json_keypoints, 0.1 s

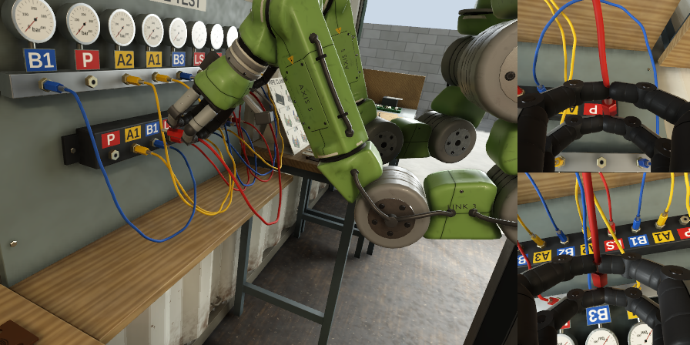R 547 35 353, 68 4 -73, 7 99 12, 0, tips 19 -10 130, 18 0 129, -18 5 133, -18 -4 133. L 518 244 292, 61 4 -79, -7 100 0, 0, tips 19 11 130, 18 -3 131, -18 -5 133, -18 5 133. Base. Camera 176 708 452, 37 -86 -36, -90 -43 10
{"right": {"points": [465.4, 30.2, 441.5, 546.1, 24.8, 352.2, 547.5, 44.6, 354.6], "thumb": [18.7, -10.0, 130.1], "index": [18.4, 0.4, 129.3], "middle": [-18.4, 5.2, 133.0], "ring": [-18.4, -4.5, 132.6]}, "left": {"points": [444.7, 238.9, 387.4, 516.9, 253.8, 292.2, 518.3, 233.8, 292.2], "thumb": [18.5, 10.7, 130.3], "index": [18.4, -2.5, 130.5], "middle": [-18.4, -5.2, 133.1], "ring": [-18.4, 5.0, 132.6]}, "base": [0.0, 0.0, 0.000]}

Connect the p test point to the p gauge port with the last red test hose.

{"right": {"points": [479.1, 73.7, 450.3, 560.1, 73.5, 361.2, 560.6, 93.3, 363.9], "thumb": [18.7, -1.9, 125.0], "index": [18.4, -11.6, 121.3], "middle": [-18.4, -13.8, 120.0], "ring": [-18.4, 13.6, 120.5]}, "left": {"points": [457.9, 238.3, 385.5, 530.6, 250.2, 290.3, 531.1, 229.7, 290.3], "thumb": [18.5, 5.2, 127.0], "index": [18.4, 7.3, 124.2], "middle": [-18.4, 9.2, 123.5], "ring": [-18.4, -9.2, 124.1]}, "base": [0.0, 0.1, 0.000]}
